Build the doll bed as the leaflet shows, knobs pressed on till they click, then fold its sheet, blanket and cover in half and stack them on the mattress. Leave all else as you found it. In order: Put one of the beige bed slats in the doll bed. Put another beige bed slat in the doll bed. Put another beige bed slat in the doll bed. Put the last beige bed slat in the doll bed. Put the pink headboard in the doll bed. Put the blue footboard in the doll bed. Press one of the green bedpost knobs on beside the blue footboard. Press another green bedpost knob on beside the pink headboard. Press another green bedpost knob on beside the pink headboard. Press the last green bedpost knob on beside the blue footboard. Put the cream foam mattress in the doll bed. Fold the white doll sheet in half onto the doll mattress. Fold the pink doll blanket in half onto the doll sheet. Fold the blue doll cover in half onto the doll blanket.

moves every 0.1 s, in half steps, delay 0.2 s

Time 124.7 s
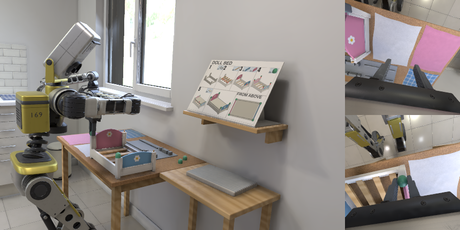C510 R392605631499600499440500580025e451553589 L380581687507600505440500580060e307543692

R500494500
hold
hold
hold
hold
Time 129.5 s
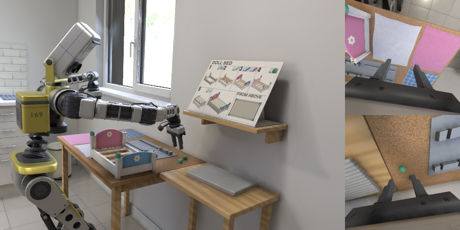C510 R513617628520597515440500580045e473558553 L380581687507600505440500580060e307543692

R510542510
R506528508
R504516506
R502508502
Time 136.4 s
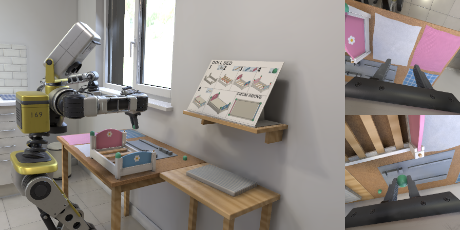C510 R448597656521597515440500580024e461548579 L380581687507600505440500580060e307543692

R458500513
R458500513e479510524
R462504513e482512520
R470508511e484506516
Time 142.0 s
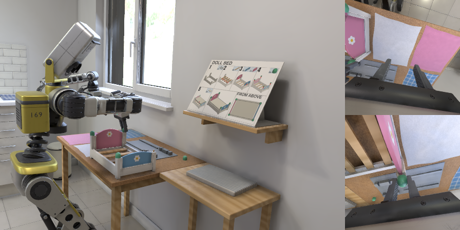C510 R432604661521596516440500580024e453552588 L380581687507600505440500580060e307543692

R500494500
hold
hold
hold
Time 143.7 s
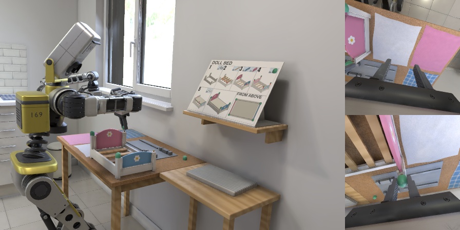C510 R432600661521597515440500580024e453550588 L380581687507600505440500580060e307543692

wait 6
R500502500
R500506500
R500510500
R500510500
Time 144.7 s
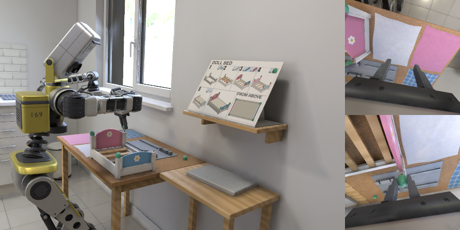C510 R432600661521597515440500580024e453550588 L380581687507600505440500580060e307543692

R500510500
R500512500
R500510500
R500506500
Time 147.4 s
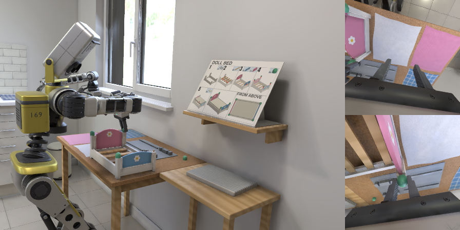C510 R432604661521596516440500580024e453552588 L380581687507600505440500580060e307543692

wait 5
R502514502
R502510502
R502506502
R502500502
R500496500
R500494500
hold
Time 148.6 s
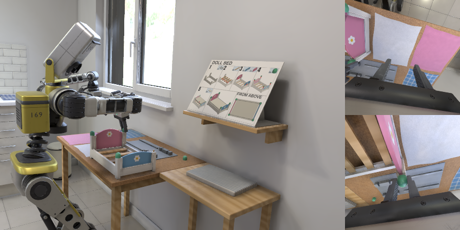C510 R432604661521597515440500580024e453552588 L380581687507600505440500580060e307543692

hold
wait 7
R500500502
hold
R498500500500498500521
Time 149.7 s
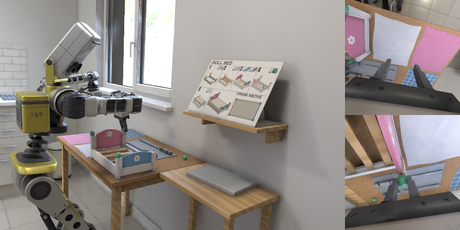C510 R432604661521597515440500580024e453552588 L381581687507600505440500580060e307543692

R498500500
R500502500500500500500
hold
R500502498
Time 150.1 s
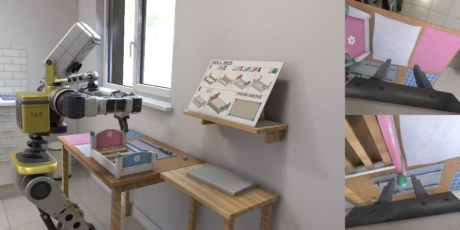C510 R432604661521597516440500580045e453552588 L380581687507600505440500580060e307543692

hold
hold
hold
R500492500
R500482500
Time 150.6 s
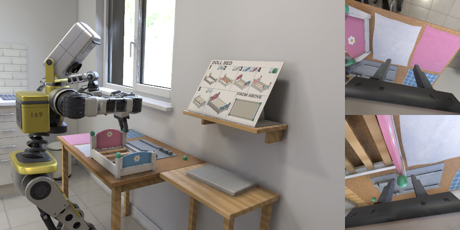C510 R432604661521597516440500580045e453552588 L380581687507600505440500580060e307543692

R500466500
R504454498
R526450495502500498500
R552458487502500496500
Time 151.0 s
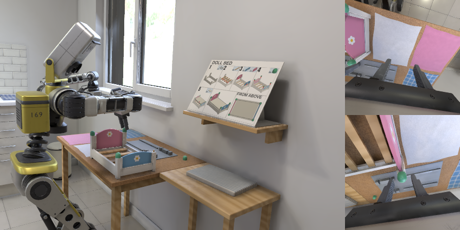C510 R432599661521597516440500580045e453550588 L380581687507600505440500580060e307543692

R574480482504498496500
R589502478504498494500
R597514476504498494500
R597516478504498494500
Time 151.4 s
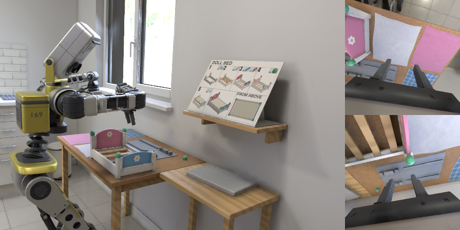C510 R445592658523596518439500579045e458545582 L380581687507600505440500580060e307543692

R597516476504498494500
R597514476506500492500
R597512476506500492500
R597512476504498494500
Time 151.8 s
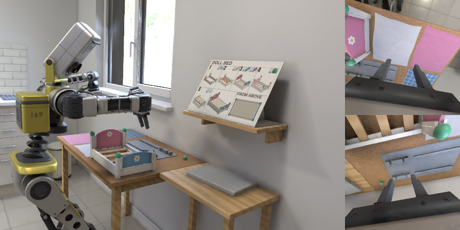C510 R466596653527594522438500578045e465547572 L380581687507600505440500580060e307543692

R599514476504498494500
R597516476506498494500
R597514476506498492500
R597514476504500492500
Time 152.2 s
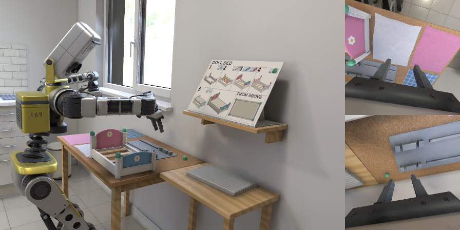C510 R487599648531591526437500578045e470549563 L380581687507600505440500580060e307543692

R590522480504500494500
R584532486504498494500
R574542492504498494500
R562550499
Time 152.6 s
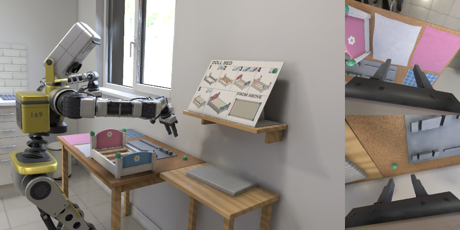C510 R507603643535589529436500577045e472552557 L380581687507600505440500580060e307543692

R546556507502500498500
R534560511
R526560513
R520556514
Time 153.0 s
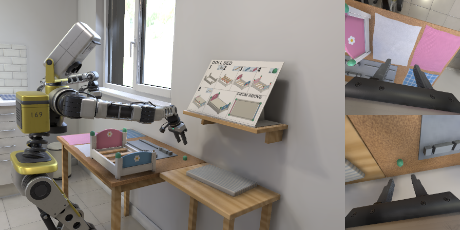C510 R520614643537588531436500577045e470558560 L380581687507600505440500580060e307543692

R514548512
R510538510
R508526506
R504516504
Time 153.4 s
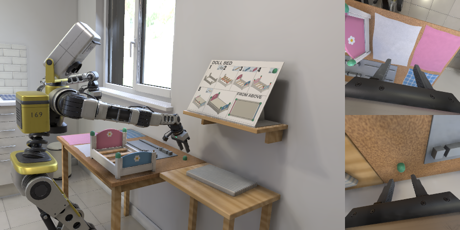C510 R524626646537588531436500577045e466564568 L380581687507600505440500580060e307543692

hold
hold
R500500500
hold
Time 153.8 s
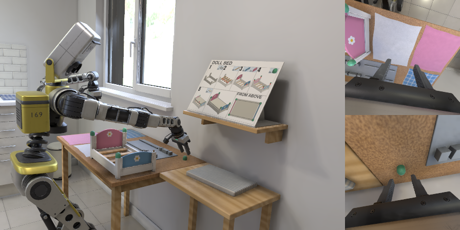C510 R525629646537588531436500577045e463566572 L381581687507600505440500580060e307543692

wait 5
R500506500
R500514500
R500522500
R500524500
R500526500
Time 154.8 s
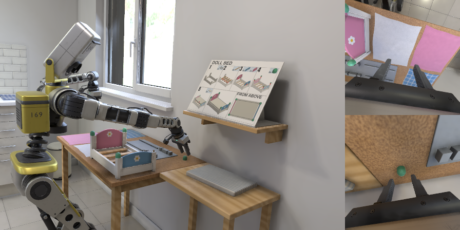C510 R525630646537588531436500577045e462567572 L380581687507600505440500580060e307543692

R500526502
R500520500
R498514500
hold
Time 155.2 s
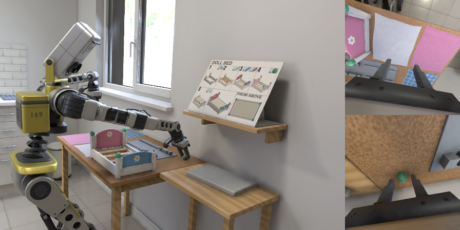C510 R525635646537588531436500577045e459569576 L380581687507600505440500580060e307543692

hold
R500500500
R500500500500500500460
R502500500500500500460
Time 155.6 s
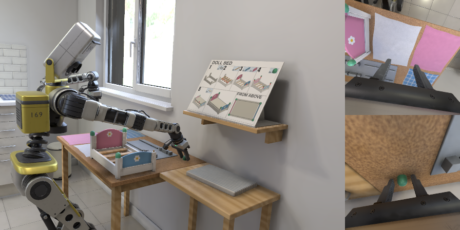C510 R524637646537588531436500577045e458570577 L380581687507600505440500580060e307543692

R500500500500500500475
hold
hold
hold
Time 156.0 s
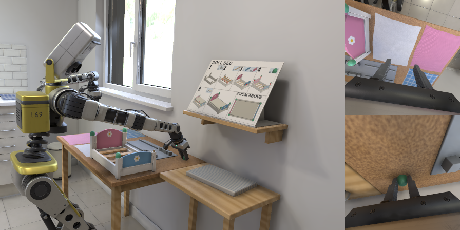C510 R524637647537588531436500577025e458570577 L380581687507600505440500580060e307543692

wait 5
R500496500
R498490498
R498482498
R496476496
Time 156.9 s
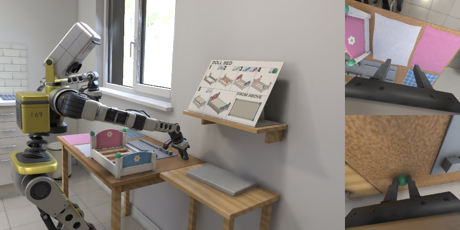C510 R524637646537588531436500577025e459570577 L380581687507600505440500580060e307543692

R494468496
R492464492
R488462488
R484462484
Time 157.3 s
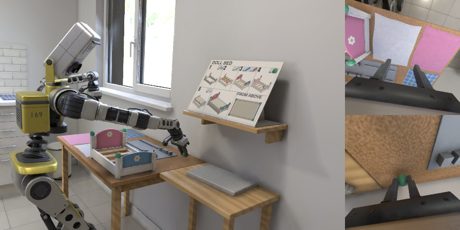C510 R523631646537587531436500577025e463567571 L381581687507600505440500580060e307543692

R477462475
R471468465e526488433
R467470459
R465474457
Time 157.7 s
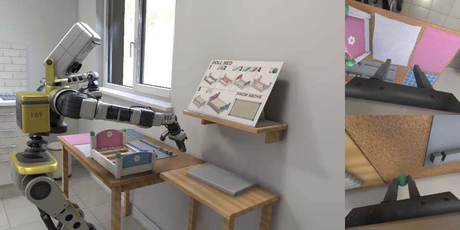C510 R519623641538587531436500577025e469563561 L380581687507600505440500580060e307543692

R463474457
R463474455
R463474455
R463474457
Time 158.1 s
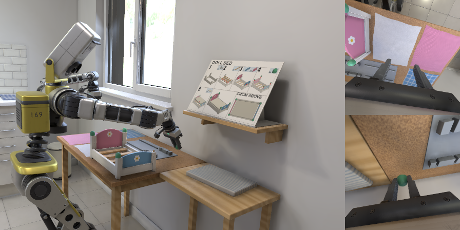C510 R511617632538587531436500577025e474560546 L380581687507600505440500580060e307543692

R463474457
R465474457
R465474457
R463474457
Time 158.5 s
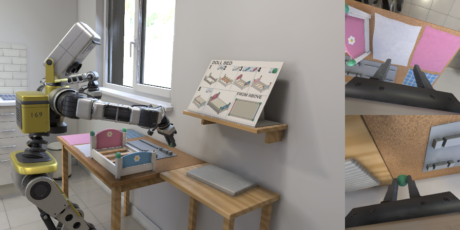C510 R503611622538587531436500577025e475557535 L380581687507600505440500580060e307543692

R463476457
R465480457
R465486459500502500500
R467492461
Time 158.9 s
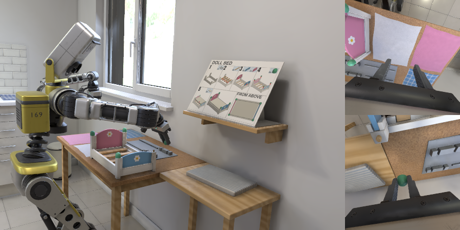C510 R494605611537587531436500577025e475554522 L380581687507600505440500580060e307543692

R469496463500504500500
R469498465
R469500465500504502500
R471502465
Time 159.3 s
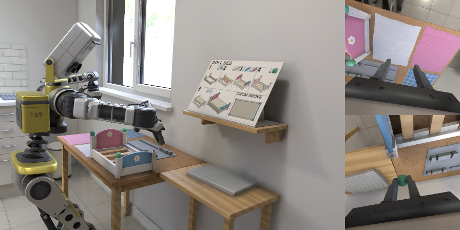C510 R488604604538587531438500578025e473554516 L380581687507600505440500580060e307543692

R475506469500502500500
R479508475498502500500
R486512484
R492516492500502500500
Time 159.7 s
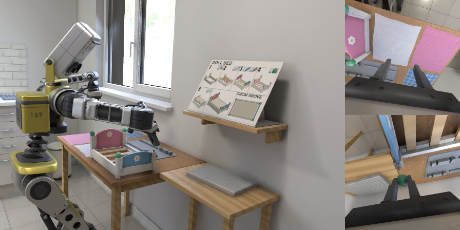C510 R482604597539587530439500579025e472554510 L380581687507600505440500580060e307543692

R496516498
R500510500
hold
hold
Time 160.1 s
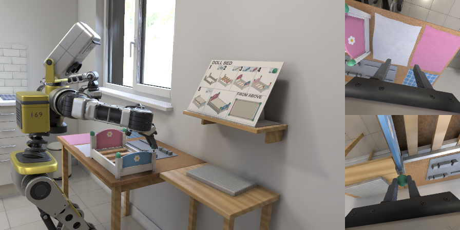C510 R480607595539587529440500580025e471555508 L380581687507600505440500580060e307543692

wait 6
R500502500
R500504500
R500508500
R500510500
R500510500
